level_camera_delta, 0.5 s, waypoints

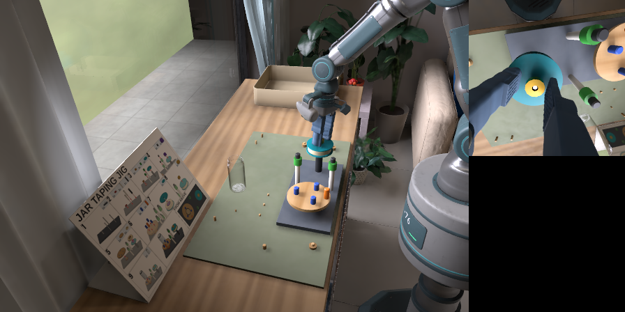R 220 701 1073, -10 99 -8, -69 -13 -71, 39. Base. Camera 856, -4 57 82, 100 8 0

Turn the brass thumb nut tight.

R518500497499371500500 B500500500
